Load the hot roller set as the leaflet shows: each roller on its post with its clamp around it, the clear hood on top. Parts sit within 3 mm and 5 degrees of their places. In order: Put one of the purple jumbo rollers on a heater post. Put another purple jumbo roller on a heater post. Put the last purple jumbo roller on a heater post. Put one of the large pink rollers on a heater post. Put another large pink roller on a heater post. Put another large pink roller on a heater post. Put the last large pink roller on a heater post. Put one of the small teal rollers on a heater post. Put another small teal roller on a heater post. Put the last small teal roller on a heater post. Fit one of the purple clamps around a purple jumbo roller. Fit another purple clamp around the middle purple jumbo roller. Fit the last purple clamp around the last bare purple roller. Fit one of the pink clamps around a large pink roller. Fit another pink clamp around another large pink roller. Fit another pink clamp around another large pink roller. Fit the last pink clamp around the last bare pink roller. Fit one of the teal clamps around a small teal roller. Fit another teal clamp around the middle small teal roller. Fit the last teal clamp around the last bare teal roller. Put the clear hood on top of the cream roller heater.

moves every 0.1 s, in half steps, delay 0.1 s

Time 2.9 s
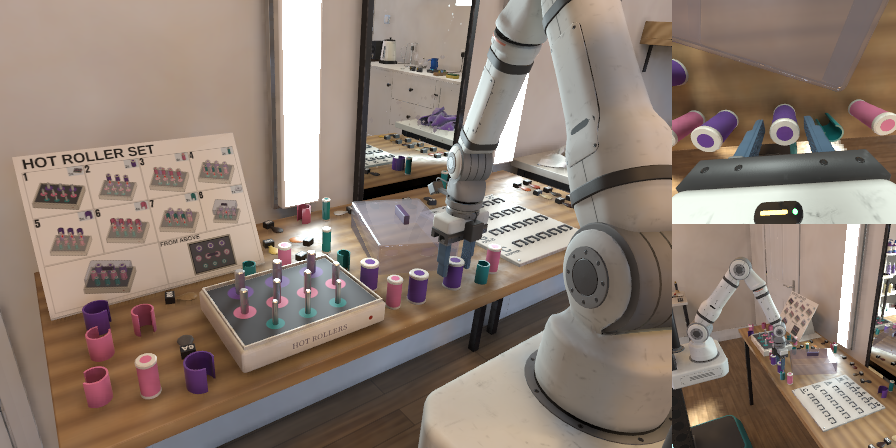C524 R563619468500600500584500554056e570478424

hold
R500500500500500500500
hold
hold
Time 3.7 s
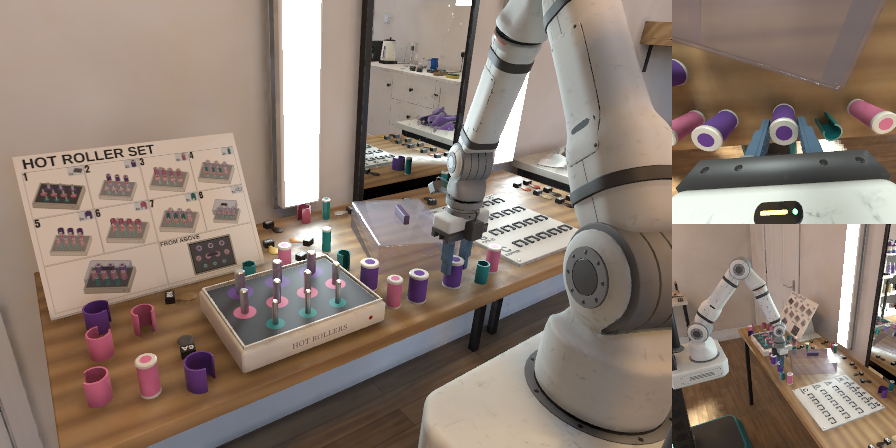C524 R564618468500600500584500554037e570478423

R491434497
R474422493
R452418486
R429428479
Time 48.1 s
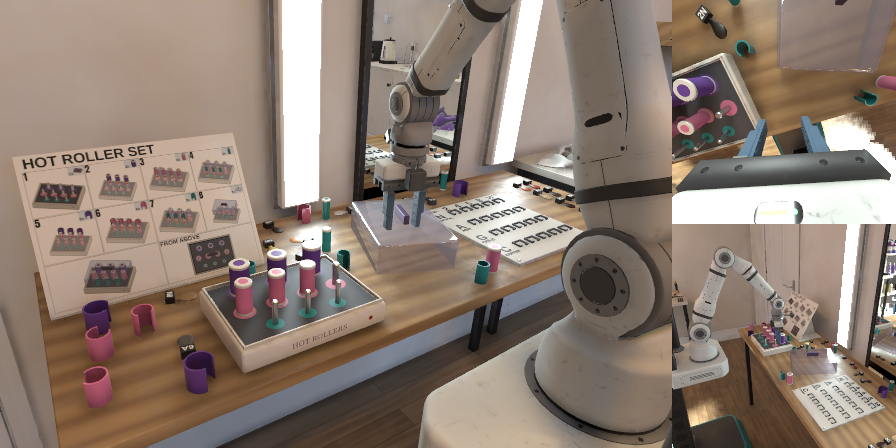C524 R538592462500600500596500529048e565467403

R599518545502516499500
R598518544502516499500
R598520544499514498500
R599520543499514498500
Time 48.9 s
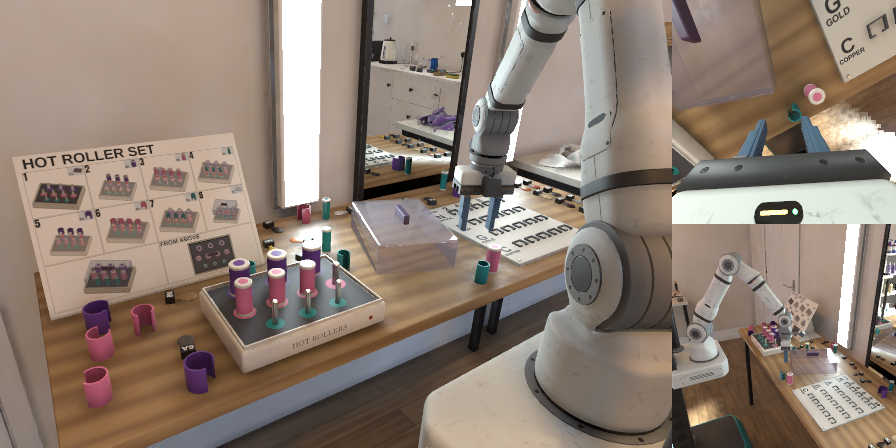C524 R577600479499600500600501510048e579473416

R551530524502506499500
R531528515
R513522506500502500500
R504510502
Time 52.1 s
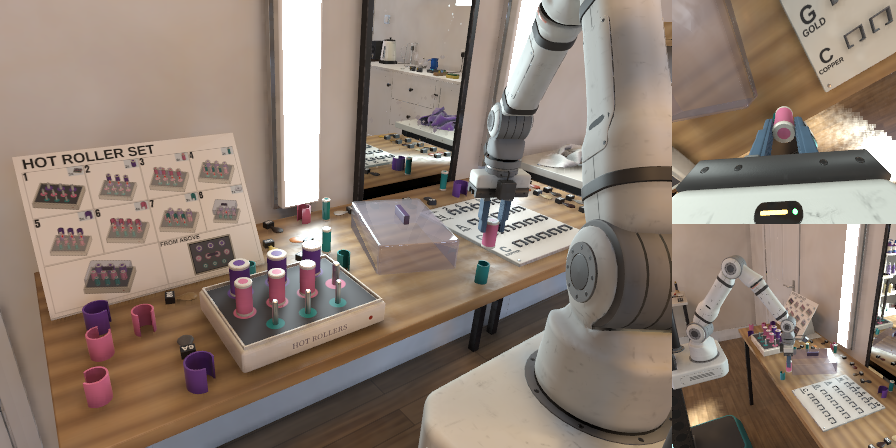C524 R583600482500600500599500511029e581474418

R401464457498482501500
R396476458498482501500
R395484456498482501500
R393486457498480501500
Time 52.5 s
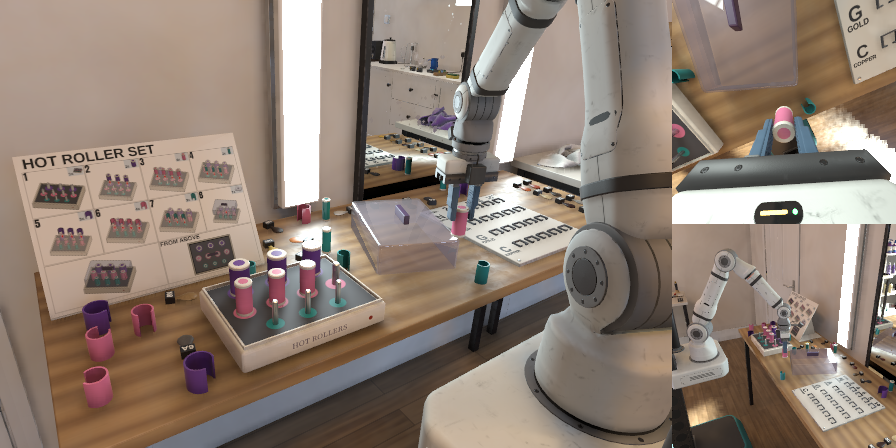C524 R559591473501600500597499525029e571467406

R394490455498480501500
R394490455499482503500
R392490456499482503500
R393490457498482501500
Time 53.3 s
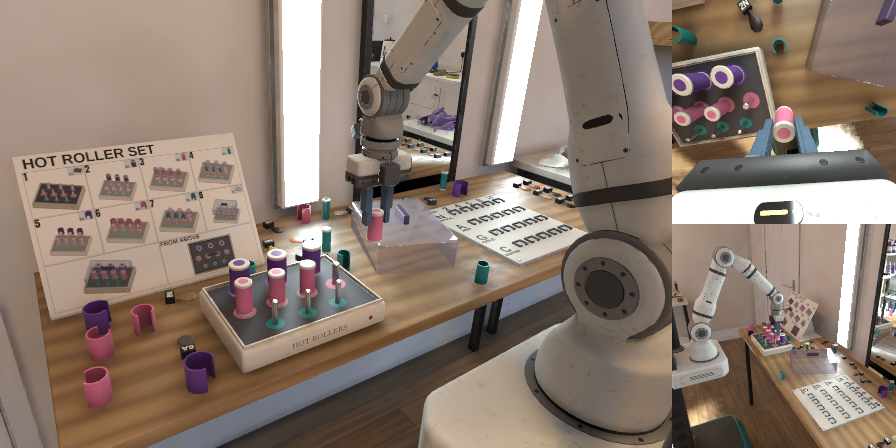C524 R517587455501600499588499548029e556467398

R436516475501492502500
R460522483
R480518491499498503500
R492510498
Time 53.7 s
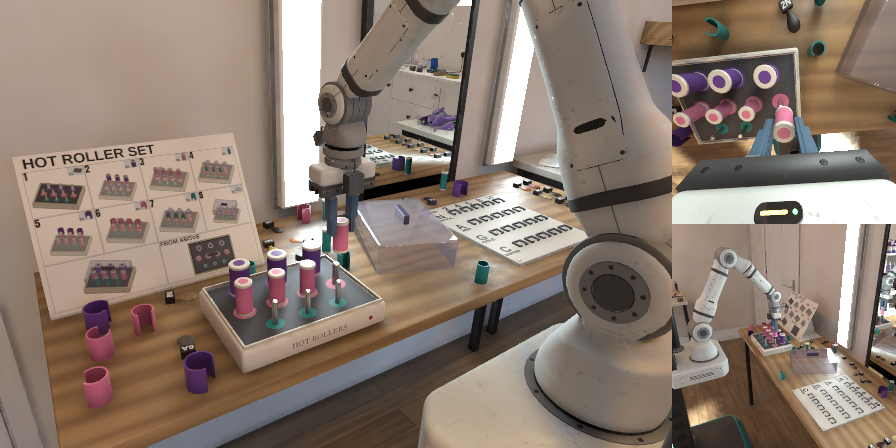C524 R503591449501600500585499553029e548470399

hold
hold
R500512500
R500524500
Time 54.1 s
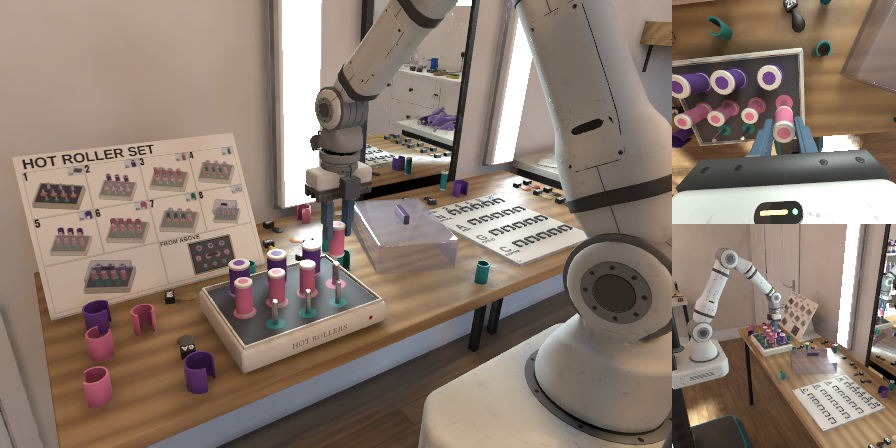C524 R502592449500600500584500554029e548470399

R500530500
R500530500
R500536500
R500542500
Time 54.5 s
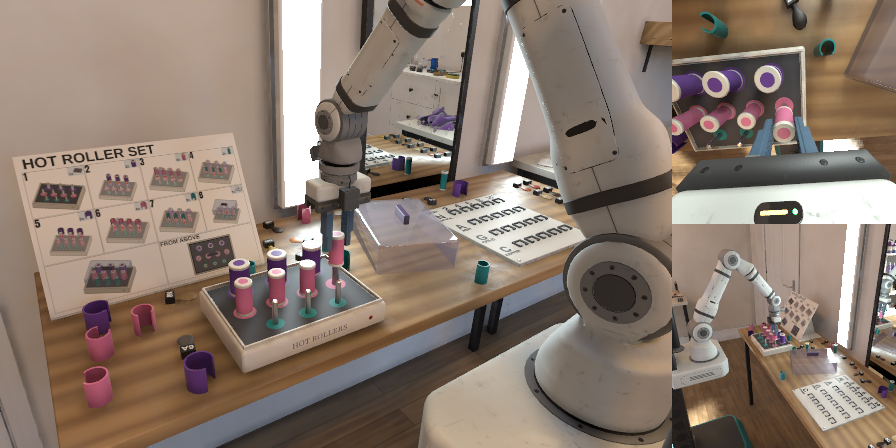C524 R502597449500600499584500554029e546472402

R500540500
R500534500
R500526500
R500518500
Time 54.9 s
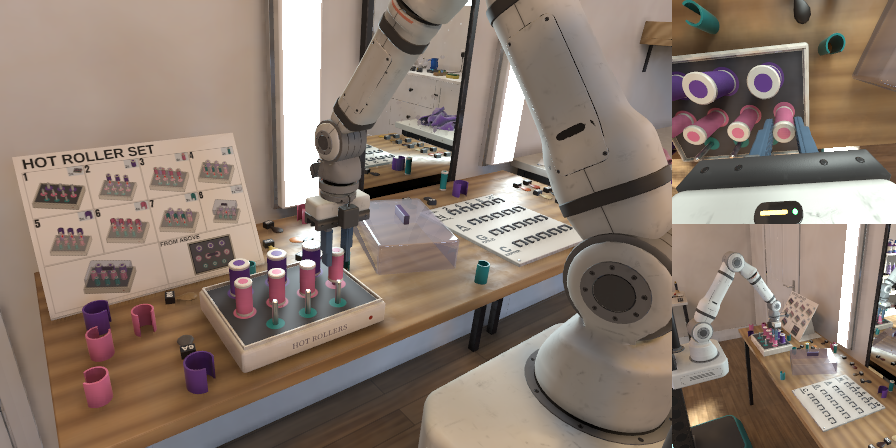C524 R502606449500600500584500554029e542475405

R500510500
hold
hold
R500506500499500498512
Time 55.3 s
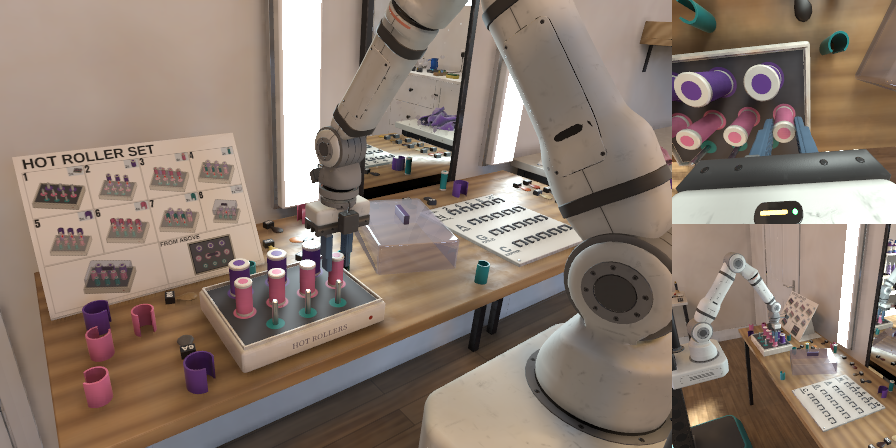C524 R502608449500600500584500554029e541476406

hold
hold
hold
R500488500
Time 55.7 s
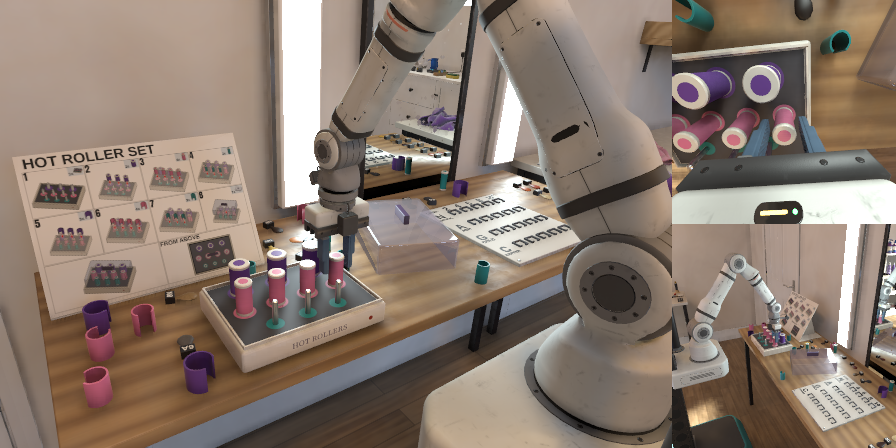C524 R502608449501600499584500554041e541477407

R500476500
R499456506
R499436513
R496436538
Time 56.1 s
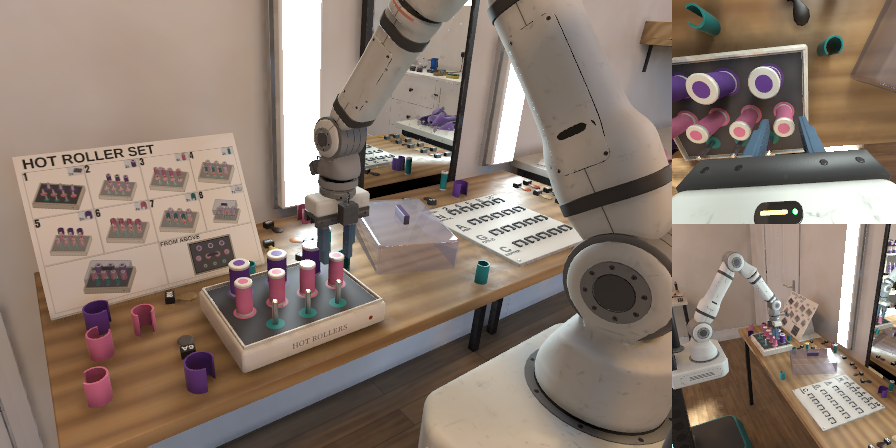C524 R502602450501600499584500554041e543475405

R495454570
R493478595
R490500605
R490514605
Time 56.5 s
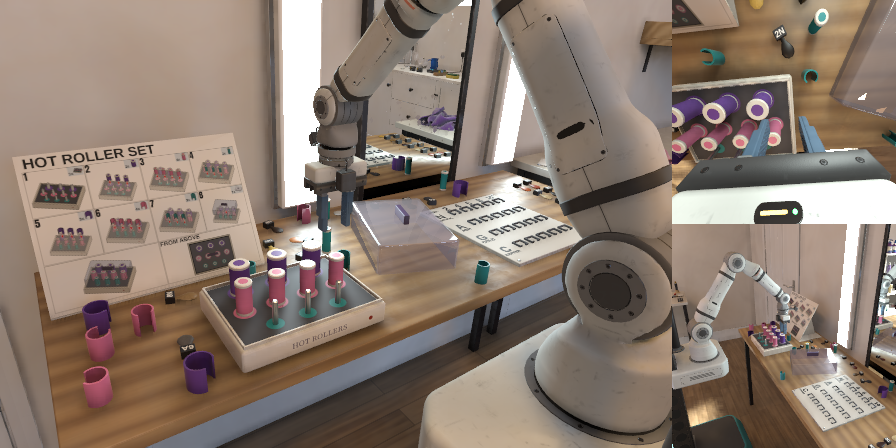C524 R501593466501600499584500554041e545475408

R490522605
R490528602503500501500
R491530599
R490532588
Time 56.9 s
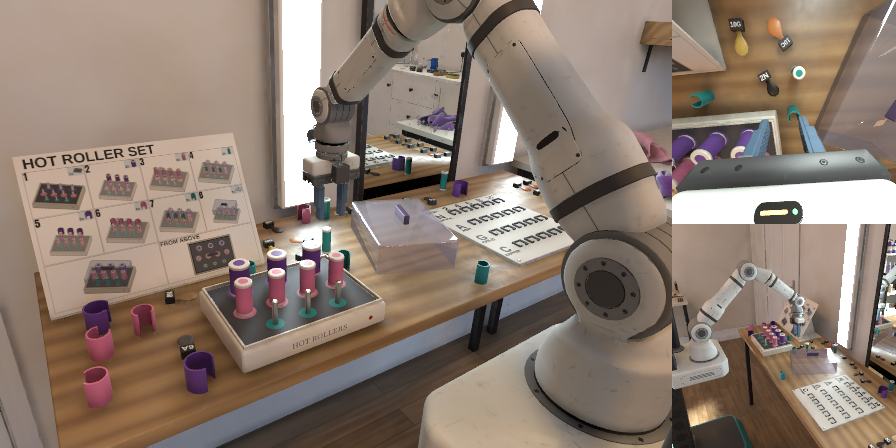C524 R499598488501600499584500554041e541486422

R493536574
R495536551
R498530530
R499520513
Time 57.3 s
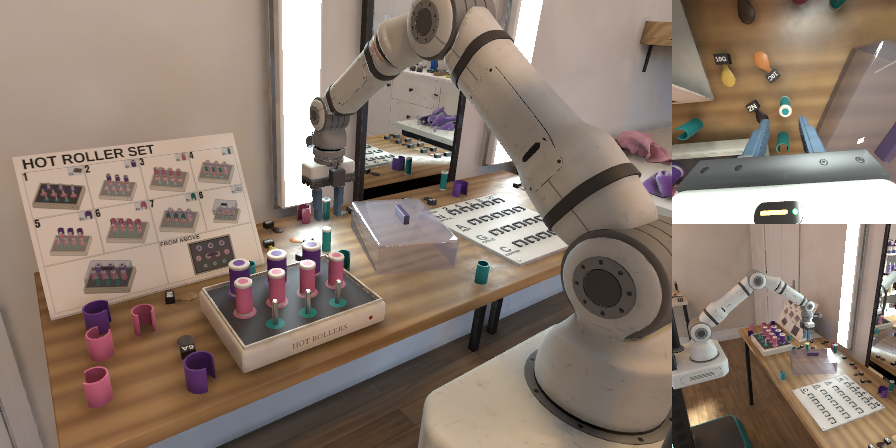C524 R497606502501600499584500554041e538499433

R501510504
R500502500
hold
hold
hold
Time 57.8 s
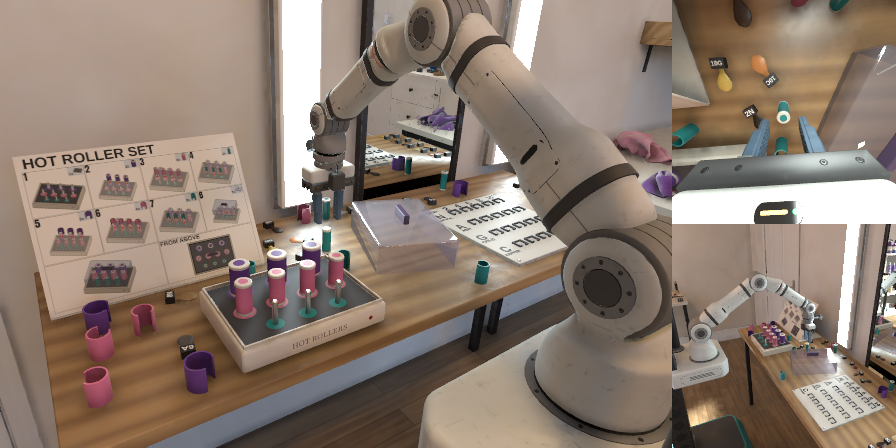C524 R497608503500600500584500554041e538501434

R500514500
R499532498
R499544498
R500546500
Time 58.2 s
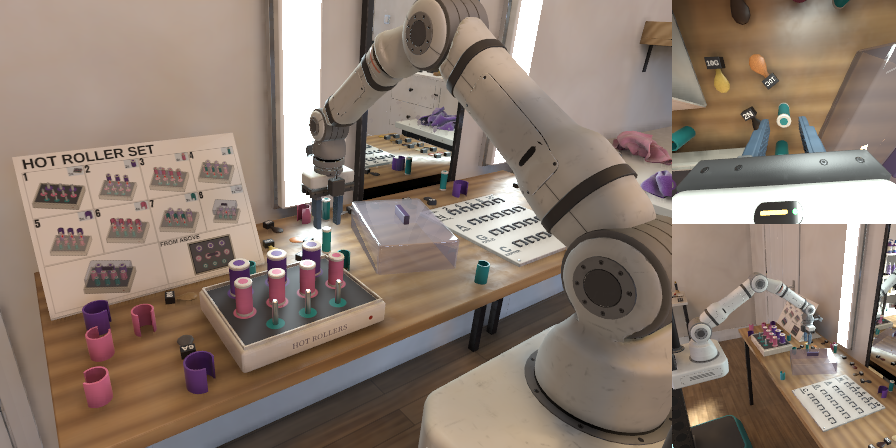C524 R497612503500600500584500554041e537503435

R500536500
R500522500
R500508500
R500502500
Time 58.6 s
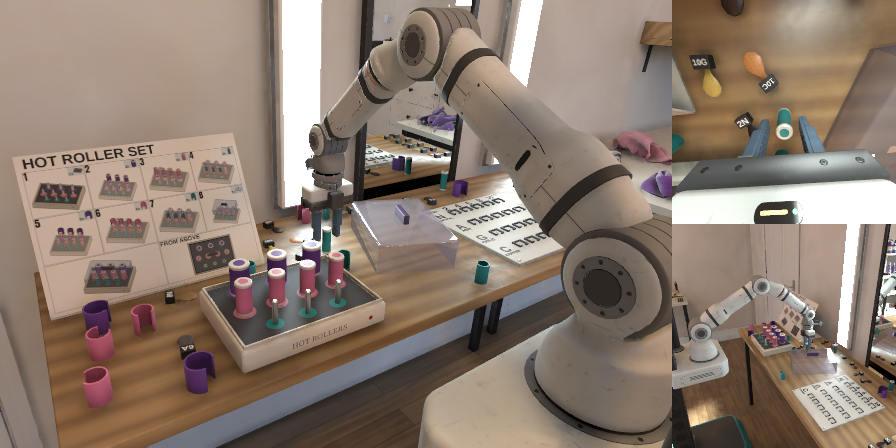C524 R497619503501600500584500554041e536507437

R500500500501500502472
hold
hold
hold
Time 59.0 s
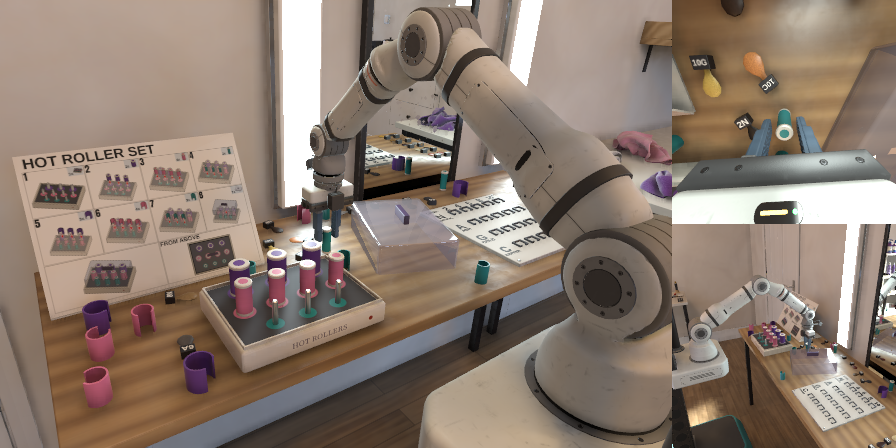C524 R497619503500600500584500554026e536506437

hold
hold
R500496500
R500484500
R500468500500500500490
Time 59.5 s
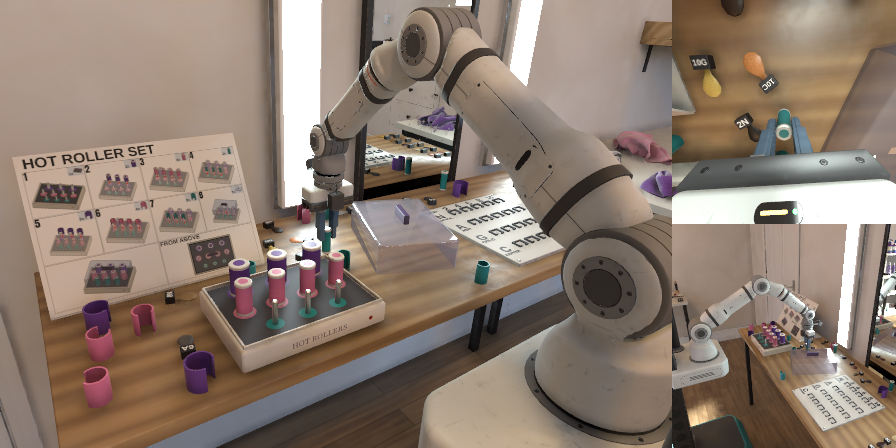C524 R497619503500600500584500554021e536506437

R500444493
R497426485
R491416465
R488418446
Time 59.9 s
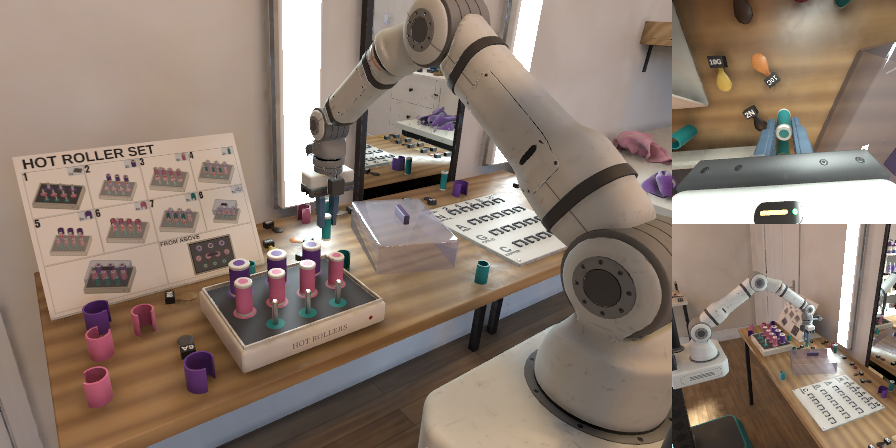C524 R497608501500600500584500554021e538500433

R484426427
R480438415
R479454406
R479464402497500499500
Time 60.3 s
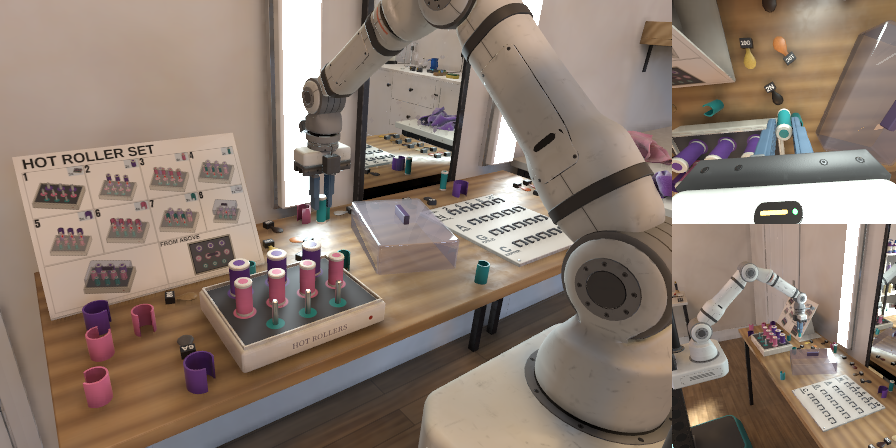C524 R493591485500600501584500554021e540484417

R478470400
R477472398
R477474398
R477474398
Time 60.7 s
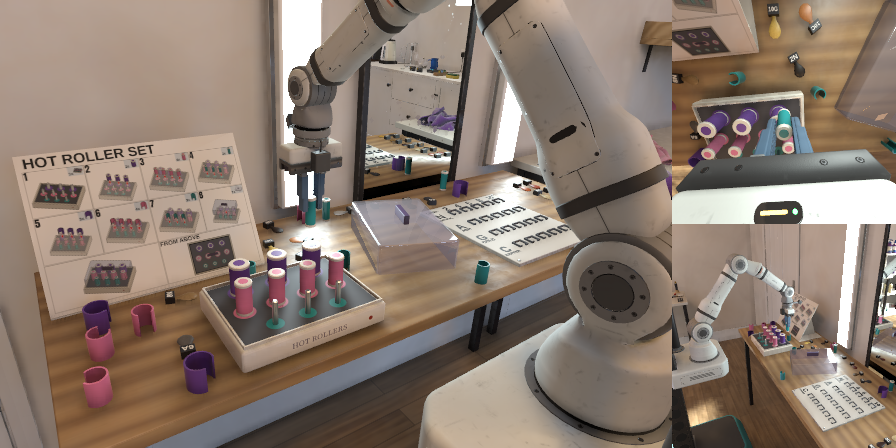C524 R489586466500600500584500553021e541477407

R477476398
R476478397
R477484395
R477490395497498499500
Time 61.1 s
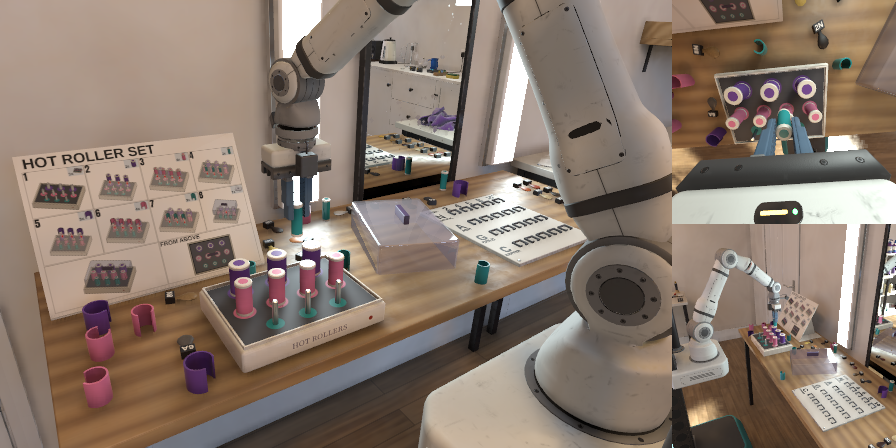C524 R483581444500600500584500554021e543470394

R478504400
R479520409
R483540430
R488550453
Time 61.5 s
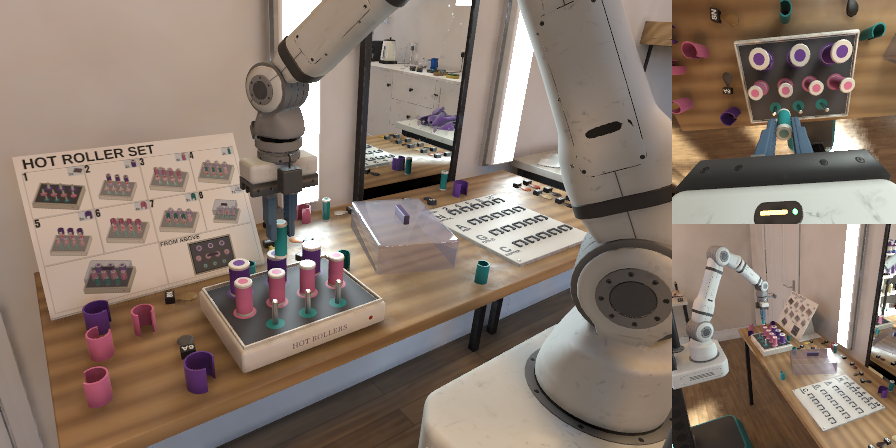C524 R479581423501600500584500554021e543467385

R495546477
R499534491
R501518497
hold
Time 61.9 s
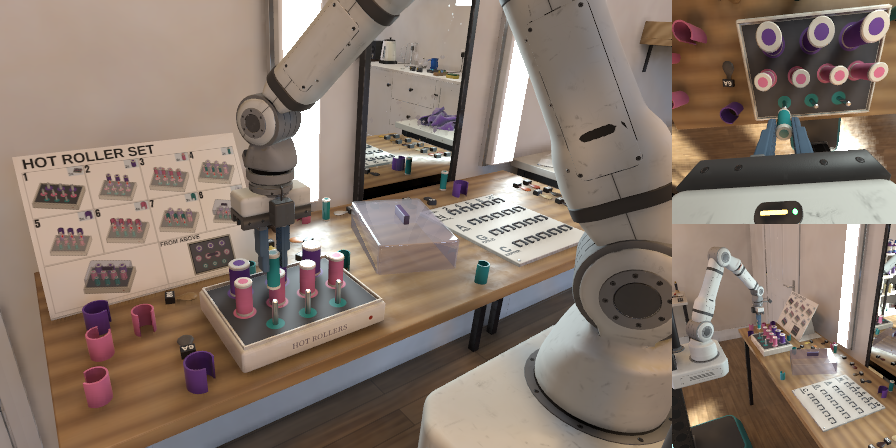C524 R477591417501600499584500554021e538470385

hold
hold
hold
R501514502
R501526502501500502500
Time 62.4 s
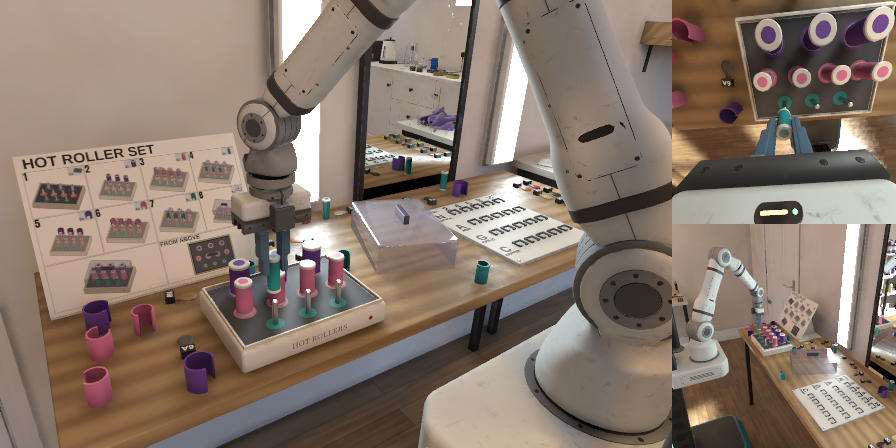C524 R477591417501600499584500554021e538470385

R501532502
R502530499
R502536499
R500542500
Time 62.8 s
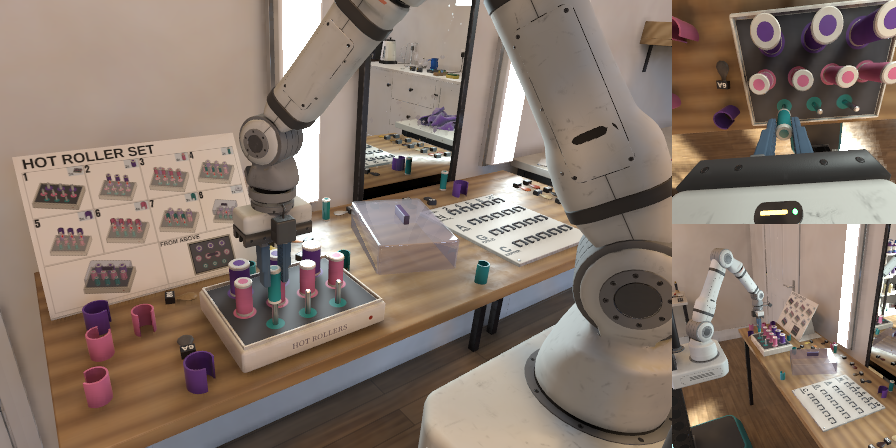C524 R478597417500600500584500554021e535472387

R500542500
R500534500
R500526500
R500518500
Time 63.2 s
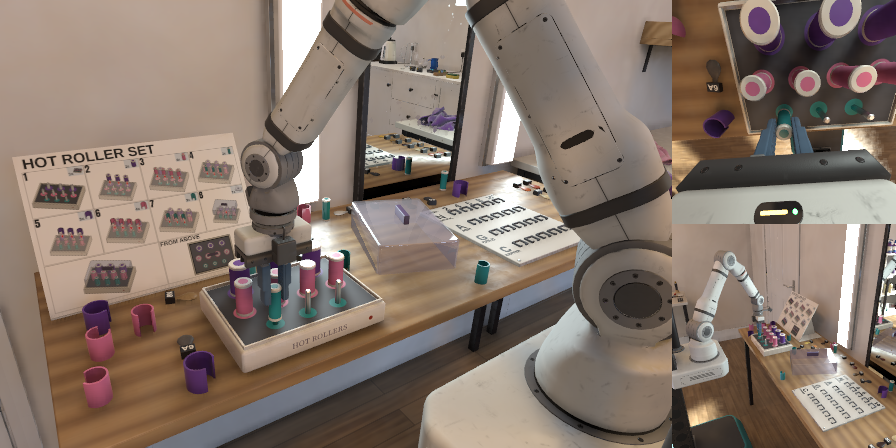C524 R477607417500600500584500554021e529476390

hold
R500504500
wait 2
R500504500500500500512
hold
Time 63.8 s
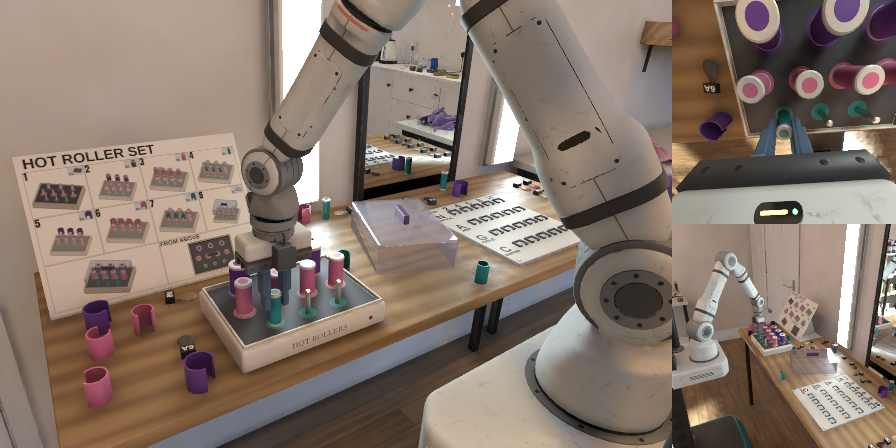C524 R477608417500600500584500554021e529476390

hold
hold
hold
hold
R500492500
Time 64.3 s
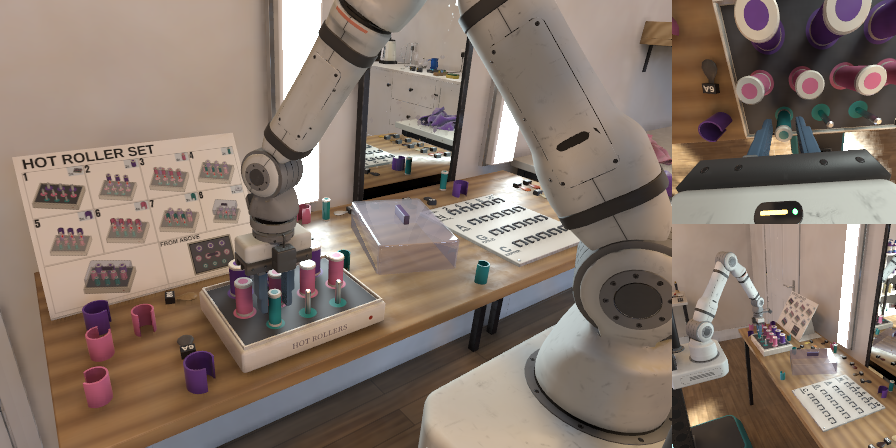C524 R477608417500600500584500554033e528476390

R500478500
R501456502502500499507
R503434508503498501500
R504422528504494502500
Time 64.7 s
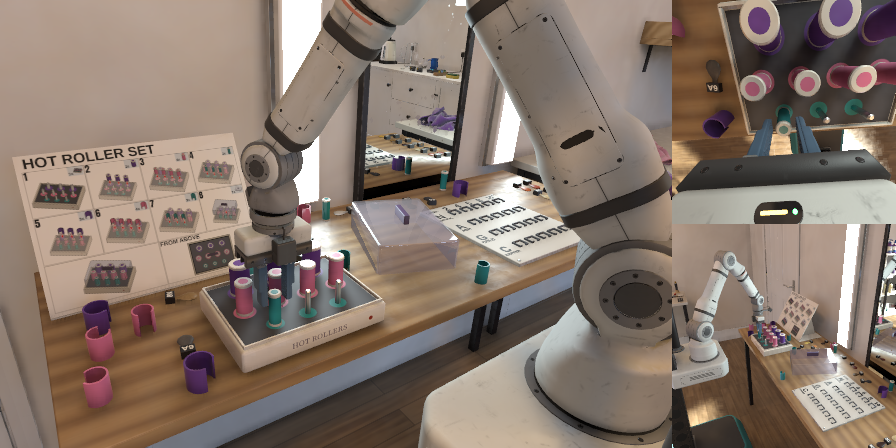C524 R478604417500600500584500554033e531474389

R508424557504492502500
R510442582504492502500
R512464599505490504500
R515486607505490504500
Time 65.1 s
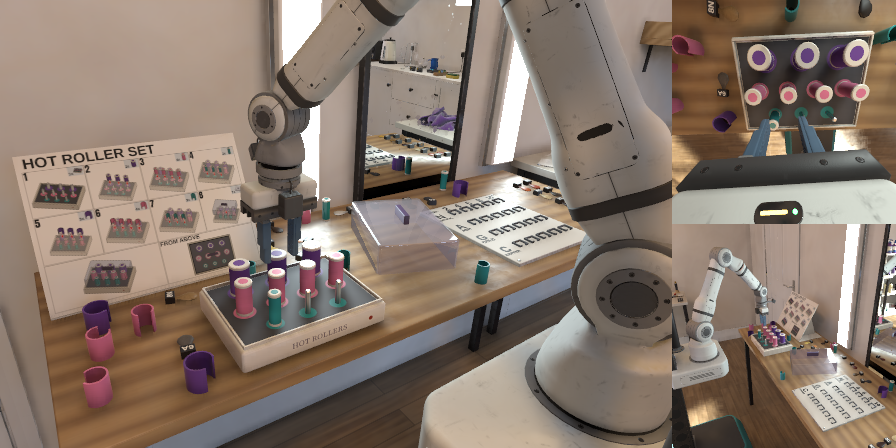C524 R479589428498600503581500558040e540469388

R516500609508490505500
R513508608508488505500
R513512608508488505500
R514516610508488505500
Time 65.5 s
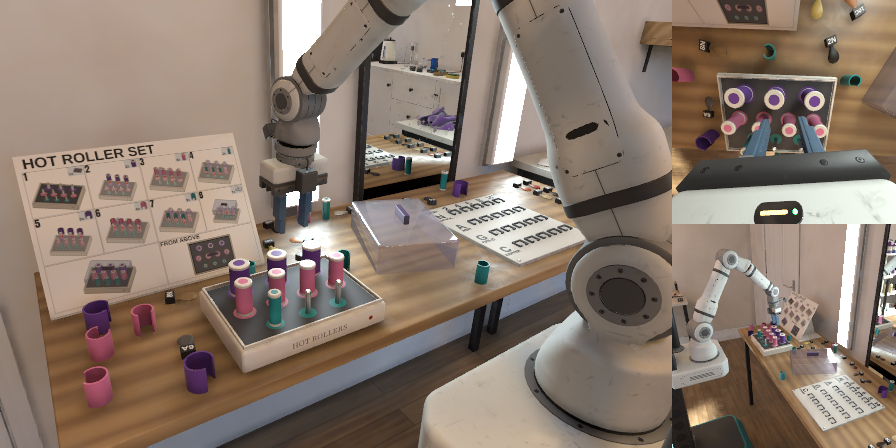C524 R482588453494600507575500566040e541474401

R516516609509486506500
R515514607507486507500
R513514608507488507500
R513516608507488507500
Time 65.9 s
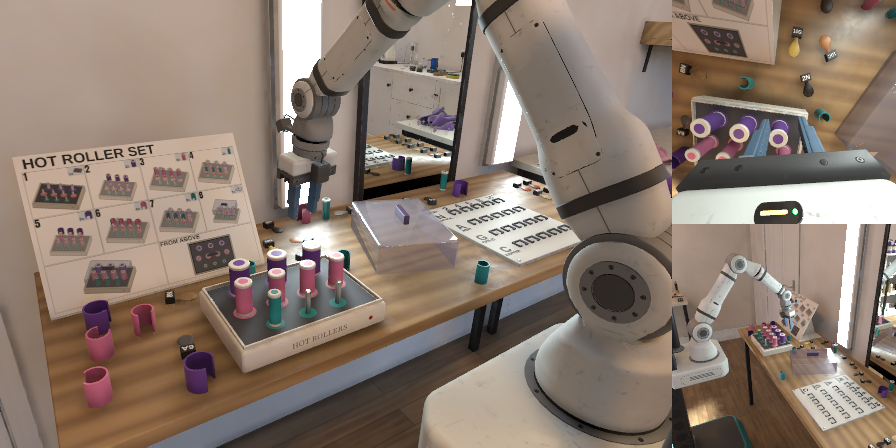C524 R485591474489599510569500572040e541478410

R513516608507486507500
R514514606507486507500
R514514606506488506500
R514514606506488506500
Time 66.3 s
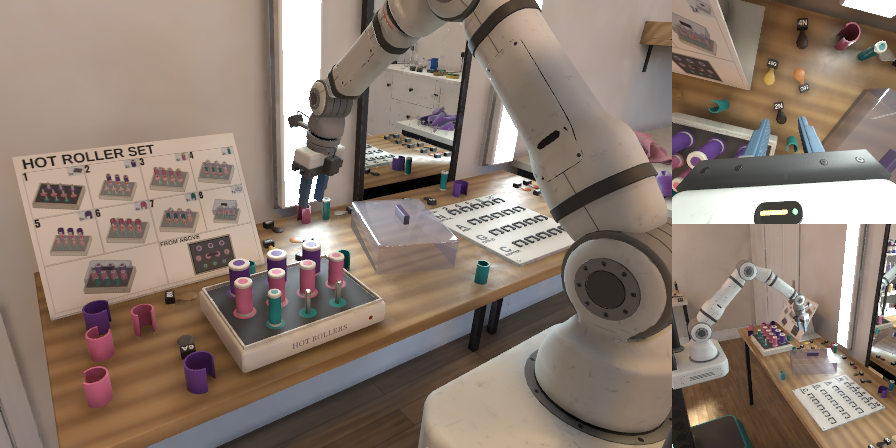C524 R488594497483598513562501579040e541487423

R513514608507488507500
R513514608507488507500
R514516606504490507500
R515518603504490507500
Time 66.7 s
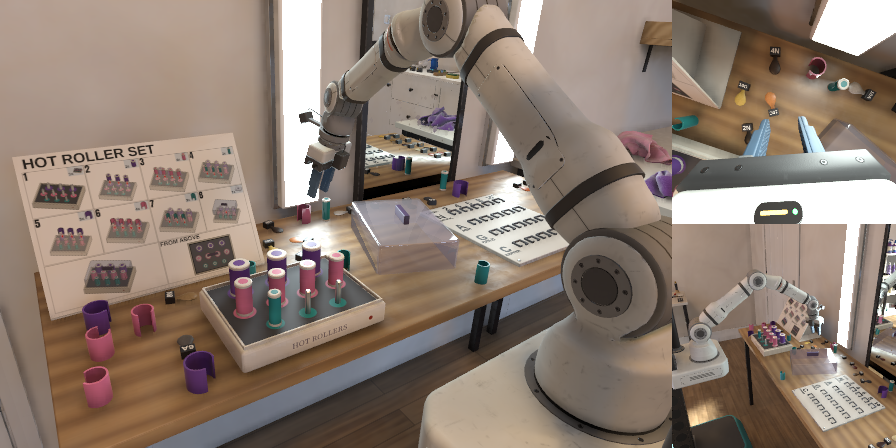C524 R492597522476596515554500584040e543504440

R515522603504490507500
R512524592505492504500
R511528579505494504500
R506528556
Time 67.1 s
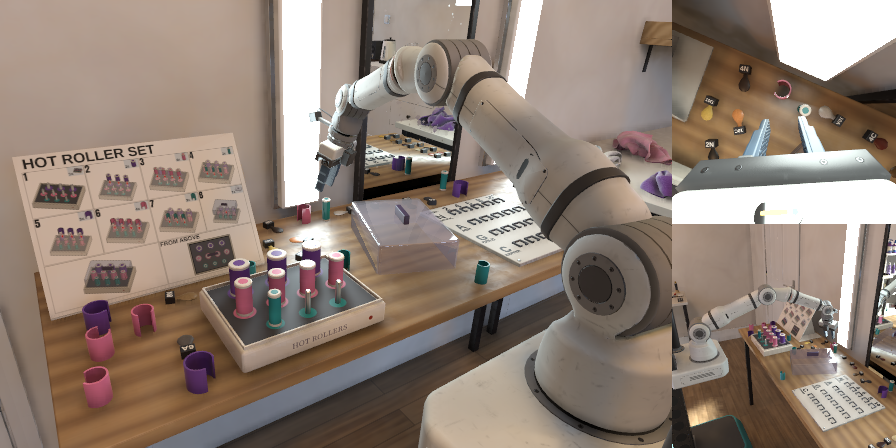C524 R494602541472595515548500588040e545520449

R505526533502498503500
R501520516
hold
hold
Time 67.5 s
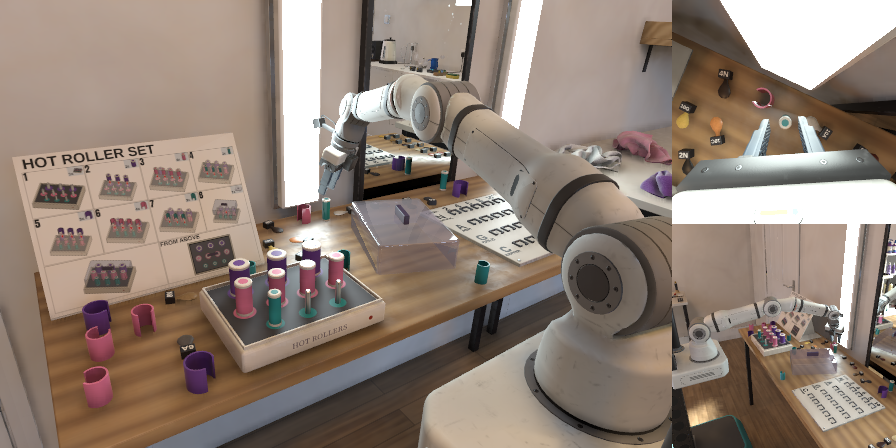C524 R495607550470594516546500589040e545535455

hold
hold
hold
R497516499
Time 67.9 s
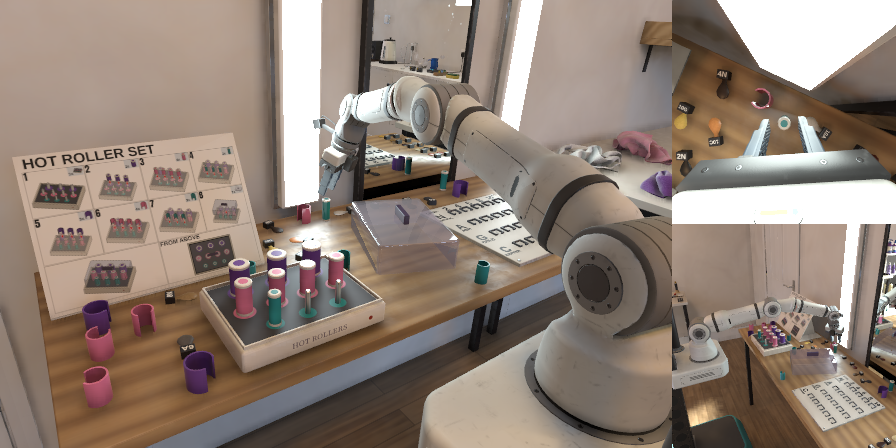C524 R495607550470594516546500589040e545535455

R497532499500498500500
R497544499
R498546501
R500536500
